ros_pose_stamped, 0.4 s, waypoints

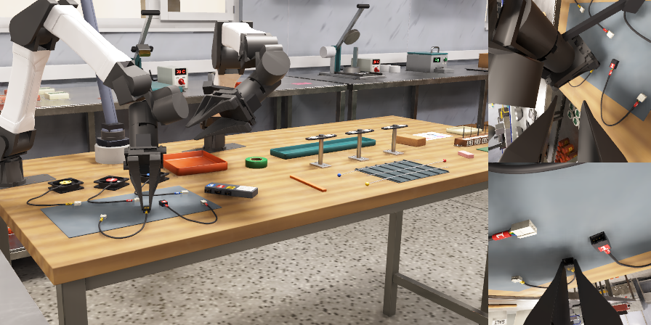R 438 -159 14, 50 -30 -81, 51 86 0, 12. L 458 -50 155, -6 -84 -54, 9 54 -84, 30. Camera 1400 -715 369, -74 63 -24, 64 76 1
right_pose: {position: {x: 0.4382, y: -0.1591, z: 0.0141}, orientation: {x: 0.254, y: 0.918, z: -0.080, w: 0.294}}
right_gripper: {position: 0.0120}
left_pose: {position: {x: 0.4577, y: -0.0505, z: 0.1549}, orientation: {x: -0.054, y: -0.877, z: 0.477, w: 0.003}}
left_gripper: {position: 0.0300}

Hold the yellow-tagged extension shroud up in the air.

right_pose: {position: {x: 0.4340, y: -0.1512, z: 0.0584}, orientation: {x: 0.190, y: 0.932, z: -0.038, w: 0.307}}
right_gripper: {position: 0.0021}
left_pose: {position: {x: 0.4569, y: -0.0500, z: 0.1553}, orientation: {x: -0.053, y: -0.878, z: 0.476, w: 0.005}}
